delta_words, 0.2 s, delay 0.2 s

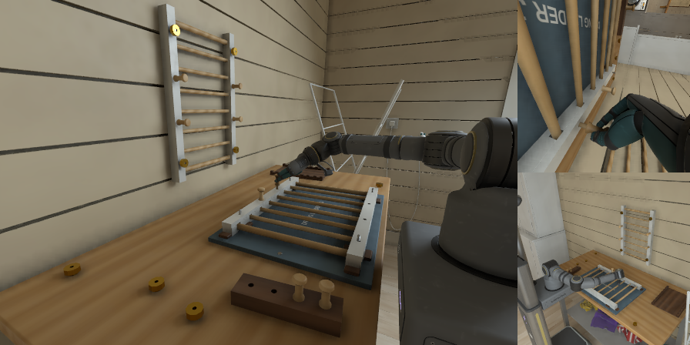R 69 230 819, -69 61 40, -54 -5 -84, 2, tips 13 28 105, 13 48 106, 5 37 55. Base. Camera 309, 0 24 97, 100 0 0

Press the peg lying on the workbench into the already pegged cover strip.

R right 1 down 4 close 2t501508498i501493498m500500500
